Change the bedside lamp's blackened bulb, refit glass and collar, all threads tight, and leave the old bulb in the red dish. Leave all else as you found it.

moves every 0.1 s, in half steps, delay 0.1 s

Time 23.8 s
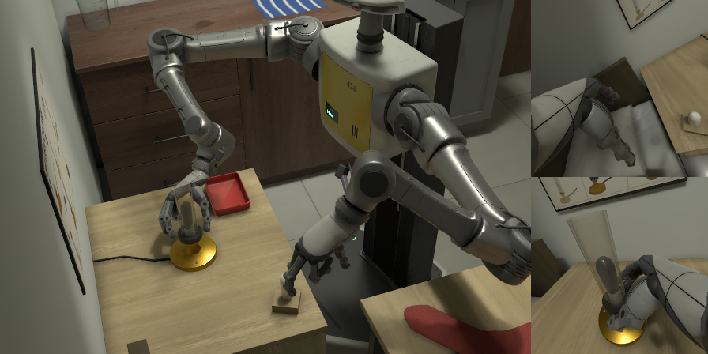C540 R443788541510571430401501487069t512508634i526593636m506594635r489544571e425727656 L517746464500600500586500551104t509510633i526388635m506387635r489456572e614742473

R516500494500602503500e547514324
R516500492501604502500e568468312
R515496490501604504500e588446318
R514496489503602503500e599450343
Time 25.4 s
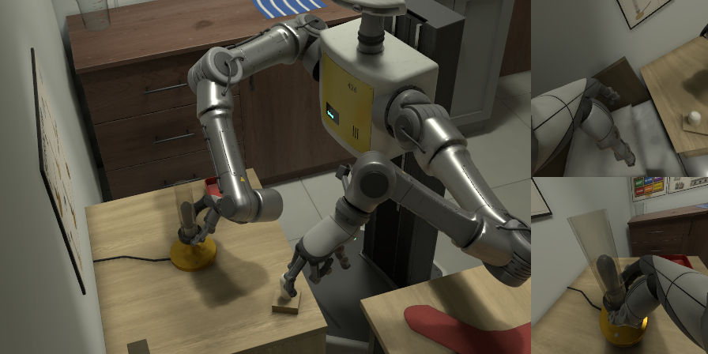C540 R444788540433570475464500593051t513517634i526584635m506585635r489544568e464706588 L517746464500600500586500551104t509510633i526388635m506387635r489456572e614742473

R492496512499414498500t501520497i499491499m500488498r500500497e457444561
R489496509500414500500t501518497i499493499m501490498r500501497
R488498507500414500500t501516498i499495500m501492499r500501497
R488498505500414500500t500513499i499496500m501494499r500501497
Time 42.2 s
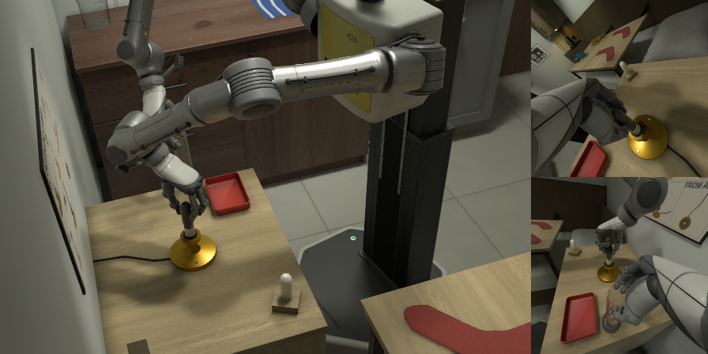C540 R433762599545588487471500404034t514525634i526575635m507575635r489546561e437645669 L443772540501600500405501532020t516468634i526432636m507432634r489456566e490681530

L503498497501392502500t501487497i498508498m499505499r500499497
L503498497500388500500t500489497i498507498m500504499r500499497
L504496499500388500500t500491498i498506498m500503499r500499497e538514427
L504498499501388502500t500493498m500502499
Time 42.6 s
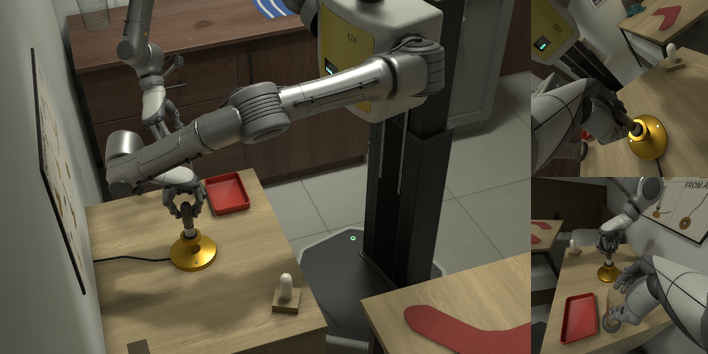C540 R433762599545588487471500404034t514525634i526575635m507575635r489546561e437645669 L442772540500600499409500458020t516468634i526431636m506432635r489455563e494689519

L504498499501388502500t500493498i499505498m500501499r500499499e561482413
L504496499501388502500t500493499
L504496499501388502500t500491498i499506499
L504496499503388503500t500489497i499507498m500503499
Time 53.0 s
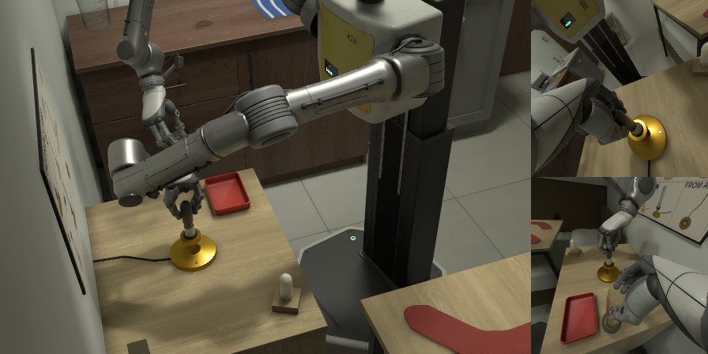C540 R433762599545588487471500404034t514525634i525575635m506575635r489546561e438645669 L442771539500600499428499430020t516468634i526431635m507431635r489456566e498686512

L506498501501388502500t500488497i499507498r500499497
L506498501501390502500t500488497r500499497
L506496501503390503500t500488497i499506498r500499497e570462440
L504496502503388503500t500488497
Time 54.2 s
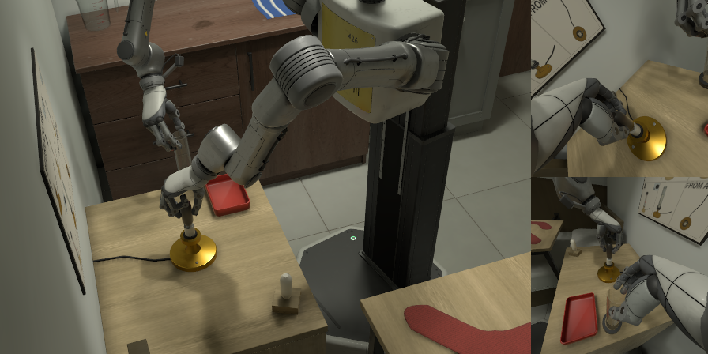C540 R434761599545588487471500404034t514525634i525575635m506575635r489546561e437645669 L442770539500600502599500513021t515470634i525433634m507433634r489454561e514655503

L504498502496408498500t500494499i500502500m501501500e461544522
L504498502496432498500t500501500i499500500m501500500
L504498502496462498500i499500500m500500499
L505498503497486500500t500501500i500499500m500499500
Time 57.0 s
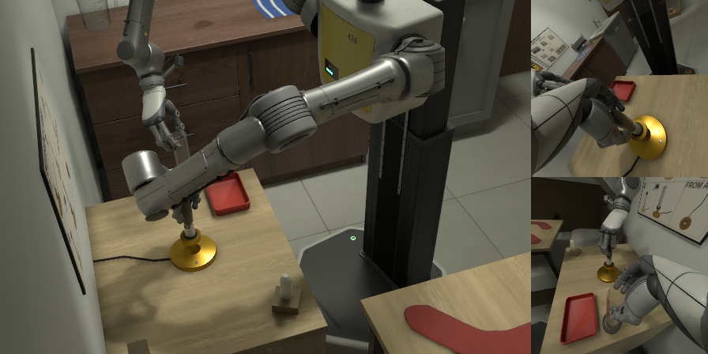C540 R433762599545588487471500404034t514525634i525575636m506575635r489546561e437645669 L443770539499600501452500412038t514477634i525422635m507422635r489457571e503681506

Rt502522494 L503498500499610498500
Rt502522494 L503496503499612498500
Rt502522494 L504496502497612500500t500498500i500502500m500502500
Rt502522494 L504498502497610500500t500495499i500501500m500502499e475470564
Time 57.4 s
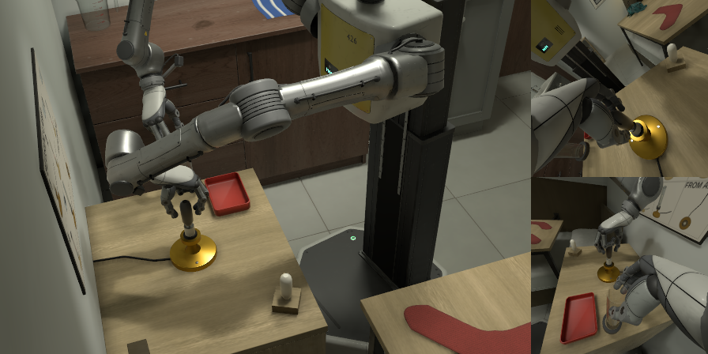C540 R433762599545588487471500404034t514525634i525575636m506575635r489546561e438645669 L443770539500600501403500477038t514477634i525422635m507422635r489457571e493686522

Rt502522494 L504496502497610500500t500499500i501500500m500501500
Rt502522494 L503496500497610500500t500497500i500502500m500504500
Rt502522494 L503496500500594500500t500497500i500504500
Rt502522494 L503498500500558500500m500505500
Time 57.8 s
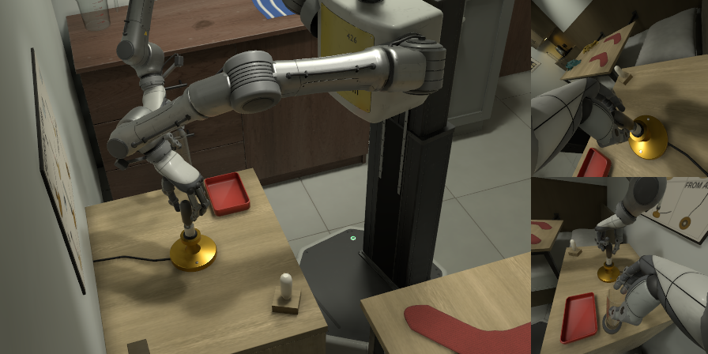C540 R433762599545588487471500404034t514525634i525575636m506575635r489546561e437645669 L443770540500600500417500556034t515474634i526423635m507424635r489457571e490675532

Rt502522494 Lt501496500i500504500m500505500
Rt502522494 L503498497497494500500i500504500
Rt501522494 L503498497500462500500t500497500i500504500e493526504
Rt501522494 L503498500500424500500t500496499i500501500m500502499
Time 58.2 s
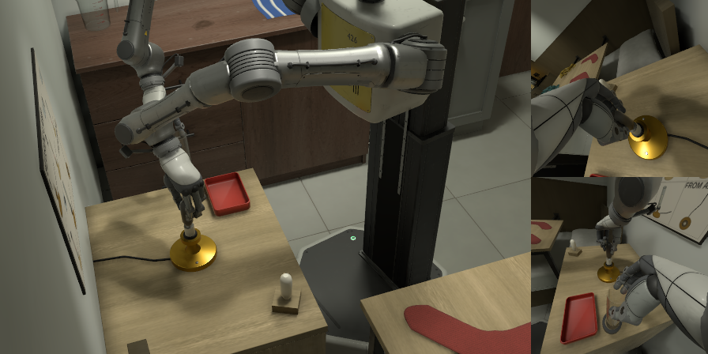C540 R433762599545588487471500404034t514525634i525575636m506575635r489546561e437645669 L443770540500600500433500574025t515470634i525428635m507430635r489457571e490672533

Rt501522494 L503498500500398500500t501487497i499504499m499506498r500500497
Rt501522494 L504498499500390500500t502479493i499508497m499510495
Rt501522494 L503498497500390500500t501481494r500500497
Rt501522494 L504498499501390502500t501482494i499509497m500510496r500500497
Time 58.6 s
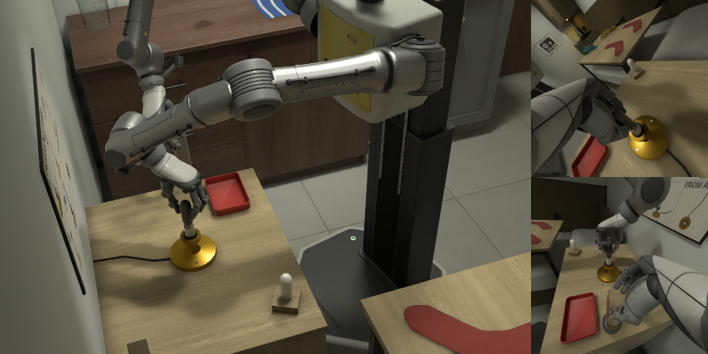C540 R433762599545588487471500404034t514525634i525575636m506575635r489546561e437645669 L442770540500600500401500514021t516468634i525430635m506431635r489457569e490682528

Rt501522494 L506496498501388502500t501483495i499509498m500510497r500500497
Rt501522494 L506496498501388502500t501483495r500500497e538506424
Rt501522494 L504496499501388502500t501483495i499508498r500499497
Rt501522494 L504498499501388502500t501484496i499507498m500509497r500499497
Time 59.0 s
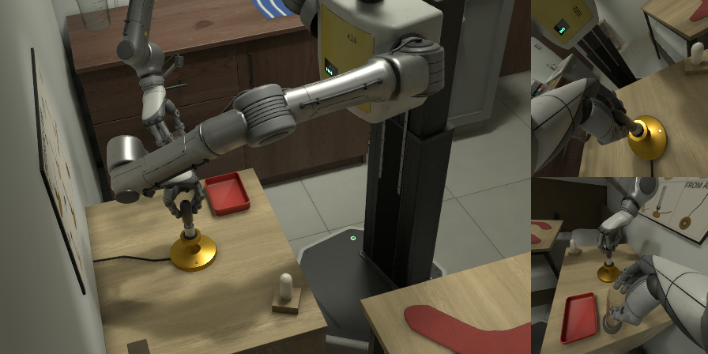C540 R433762599545588487471500404034t514525634i525575636m506575635r489546561e437645669 L442770539500600499423500437020t516468634i526431635m507432635r489457565e497686514

Rt501522494 L504498499503388500500t500486496i499506498m500507497r500499497e569478417
Rt501522494 L504496499503388500500t500487497
Rt501522494 L504498499501388502500t500488497i499504499m500506498r500499498
Rt501522494 L504498502501388502500t500489497
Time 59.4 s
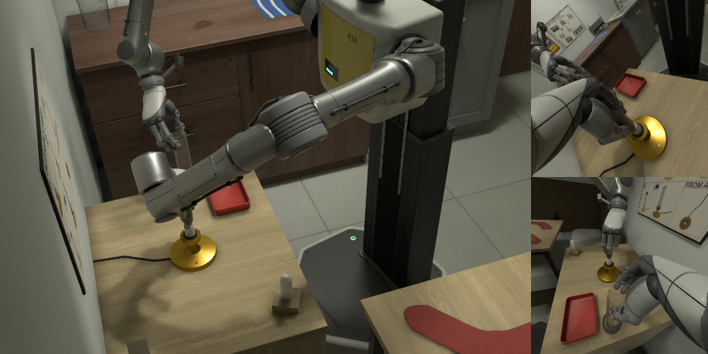C540 R433762599545588487471500404034t514525634i525575636m506575635r489546561e437645669 L443770539501600499495499400020t515468634i526431635m507432635r489455562e511680497

Rt501522494 L504496502501388502500t500489497m500505498r500498499
Rt501522494 L504498502501390502500t500489497i499504499
Rt501522494 L503498503500390503500t500490497
Rt500522494 L502498506498388501500t500490497
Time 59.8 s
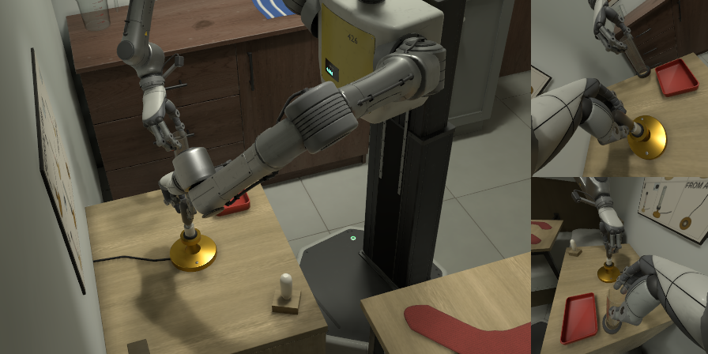C540 R434762599545588487471500404034t514525634i525575636m506575635r489546561e437645669 L443770539501600500570499429021t515469634i525431635m507432635r489453560e522669490

Rt500522494 L501496504498388501500t500488497e458430571
Rt500522494 L500496500498388501500t500487497i499505499m499506498e457462564
Rt500522494 L503498497498388501500t500486497e462500539
Rt500522494 L507500496496388501500t500487497i499506498m500507498e461536522
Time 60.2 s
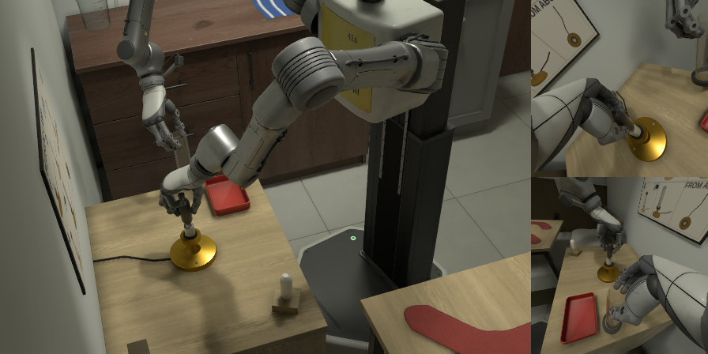C540 R433762599545588487471500404034t514525634i525575636m506575635r489546561e437645669 L442769540500600502600500504021t515468634i525431635m507432635r489453560e515655502

Rt500522494 L509500498496400498500t500488497e456540528
Rt500522494 L508500501496422498500t499490497i500506498m500507498
Rt500522494 L505498503496448498500t499490498i500504499m500506498
Rt500522494 L505498503497476500500t499491498m500505498
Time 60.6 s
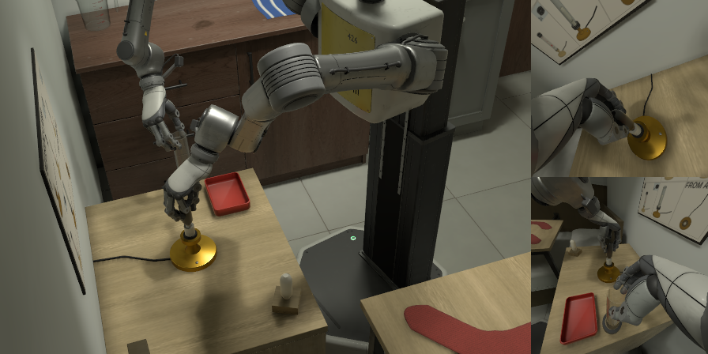C540 R433762599545588487471500404034t514525634i525575636m506575635r489546561e437645669 L443770539500600501572499569021t515468634i525431635m507432635r489453560e508660507

Rt500522494 Lt499491498
Rt500522494 Lt499491497i499503499
Rt500522494 Lt499492498m500504499
Rt500522494 Lt499491497m500505498
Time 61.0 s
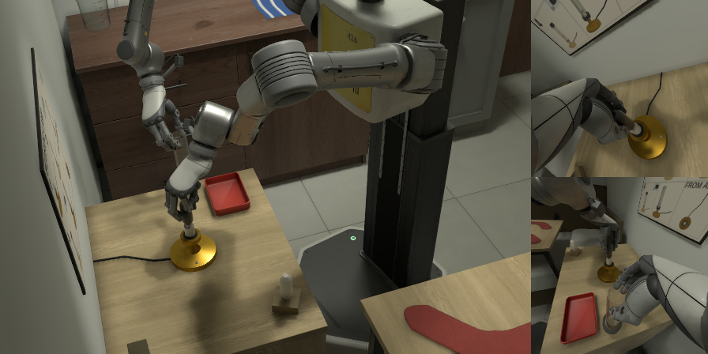C540 R433762599545588487471500404034t514525634i525575636m506575635r489546561e437645669 L443770539500600500564500577021t515469634i526431635m507432635r489453560e506660510

Rt500522494 L503492500t500483495i499507498m499508497r500501501
Rt500522494 L502484499t501476492i498511497m499512495
Rt500522494 L503474500t501476492
Rt499522494 L504466502t501476492i498512497m500513495r500499499
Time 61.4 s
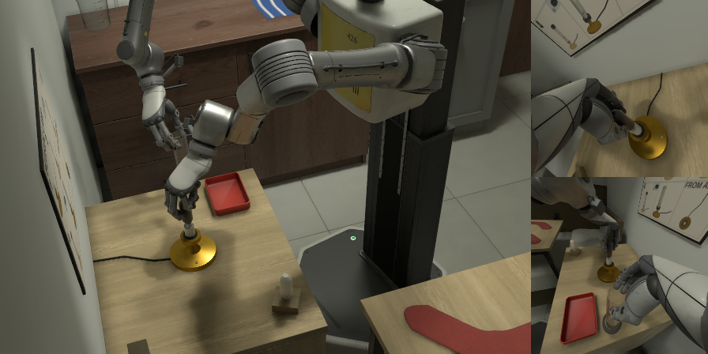C540 R433762599545588487471500404034t514525634i525575636m506575635r489546561e437645669 L443768539500600500564500576020t516468634i525431635m507432635r489454561e506659510

Rt499522494 L509464511504502502500t500482495i499509498m500510497
Rt499522494 L512466524507508505500t500483495i499508497m500509496e515478496
Rt499522494 L520478540511514507500t500483495m499509496
Rt499522494 L527490558516518510500t500483495i499507498
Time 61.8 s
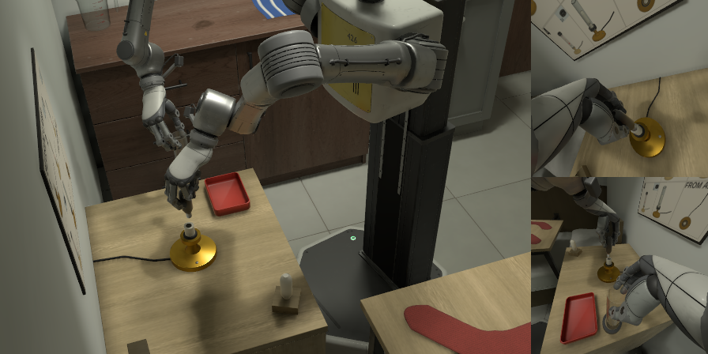C540 R433762599545588487471500404034t514525634i525575636m506575635r489546561e437645669 L444761542498600502566499575020t515468634i525431635m507432636r489453560e509654509

Rt499522494 L533502571521522513500t500481494i499508498
Rt499522494 L538512580526526515500t500479493i499509497m500510495e508546465
Rt499522494 L539522585527526517500t500477492i498511497m500512495e502566465
Rt499522494 L536528584526526515500t501476492e503602453
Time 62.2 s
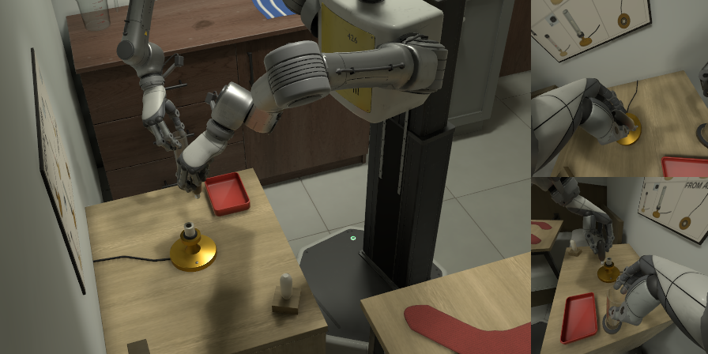C540 R433762599545588487471500404034t514525634i525575636m506575635r489546561e437645669 L450761558491598517578496563020t516468634i526431635m506433635r489453560e512659504

Rt499522494 L533536581526526515500t501476492i498511497e505624452
Rt499522494 L534546576526524515500t500476492
Rt499522494 L533554574523524515500t500476492e507640471
Rt499522494 L530560571521522513500t500476492e515646477
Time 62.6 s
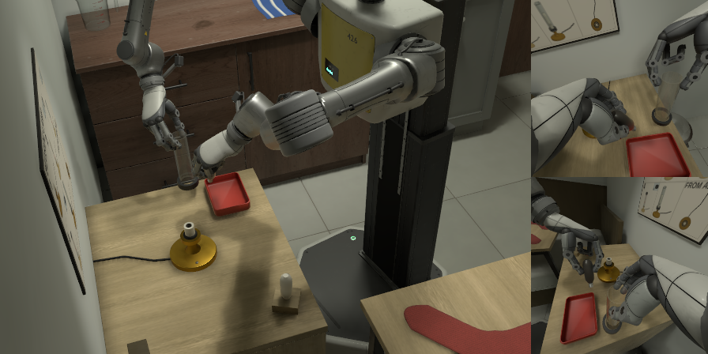C540 R433762599545588487471500404034t514525634i525575636m506575635r489546561e437645669 L456769576485592536589496546020t516468634i525431635m507432635r489453560e511681496

Rt499522494 L527556564520520512500t500476492e515624490
Rt499522494 L525548555517518512500t500476492e514600499
Rt499522494 L520536540513512510500t500476492e513572500
Rt499522494 L514524527509508505500t500476492
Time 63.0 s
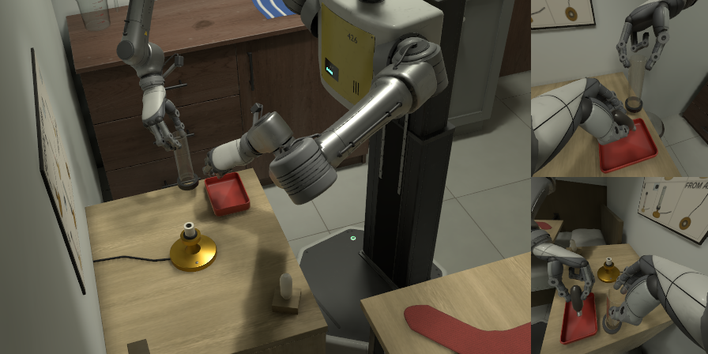C540 R433762599545588487471500404034t514525634i525575636m506575635r489546561e437645669 L461780591484585550595499532020t516468634i525431635m507432635r489453560e513707494

Rt498522494 L507510512505504503500t500478493i499510497m499511496
Rt498522494 Lt499484495i499508497m500509496
Rt498522494 L503500500t499484495
Rt498522494 Lt499483495
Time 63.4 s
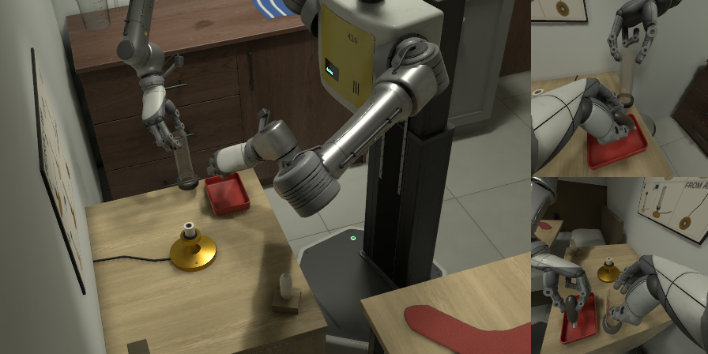C540 R433762599545588487471500404034t514525634i525575636m506575635r489546561e437645669 L463783595484582555596500528020t516468634i526431635m507432635r489453560e515713494

Rt498522494 Lt499483495i499507498
Rt498522494 Lt499483495m499508497
Rt498522494 Lt499483495
Rt498522494 L502502499t498486496i499505498m499507497
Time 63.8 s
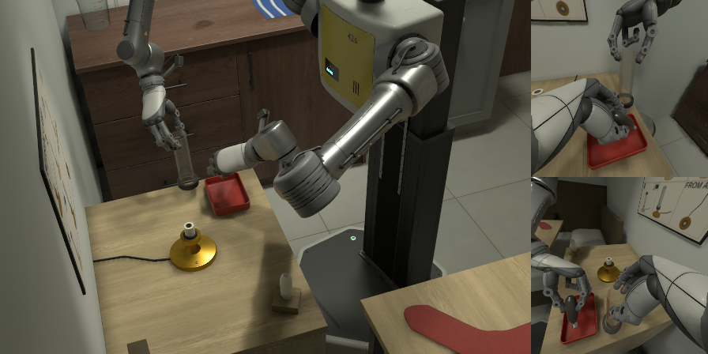C540 R433762599545588487471500404034t514525634i525575636m506575635r489546561e437645669 L463783595484582555596500528020t515468634i526432635m507432635r489453560e515713494

Rt498522494 L502506499t498489497i499504499m500506498
Rt498522494 L503514500t498491498i499503499m500505498
Rt498522494 L503526500t498493498m500504498e517540496
Rt498522494 L503532497t498493498e526554494
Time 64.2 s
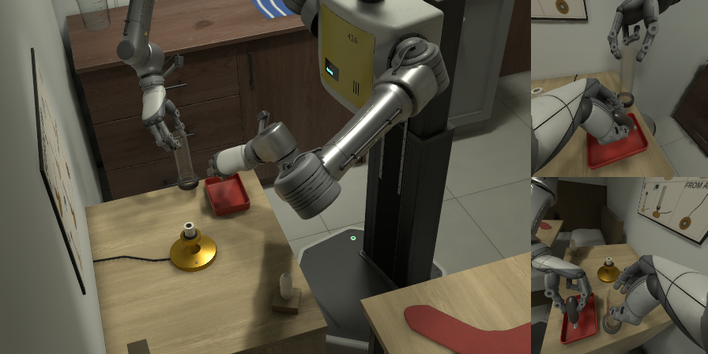C540 R433762599545588487471500404034t514525634i525575636m506575635r489546561e437645669 L463785595484582555596500528021t515469634i526431635m507432635r489453560e515715494

Rt498522494 L505536493t498494499i499502500m500503499r500501501e523544494
Rt498522494 L507534489t497494499
Rt498522494 L507530486t498494499i500502500r500501502
Rt498522494 L507524484t498494498
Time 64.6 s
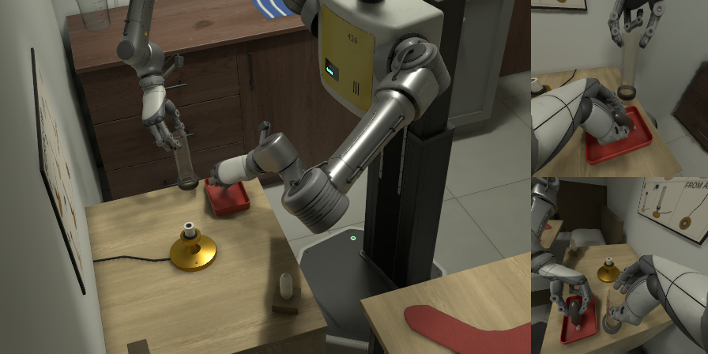C540 R433762599545588487471500404034t514525634i525575636m506575635r489546561e437645669 L463793593484582555596500528022t515469634i525431635m507432635r489454561e520724493

Rt497522494 L508522481t498495499r500501502
Rt497522494 L506522482t498495499
Rt497522494 L507518486t498495499
Rt497522494 L505514491t499497499i500501499m500502499e508502494
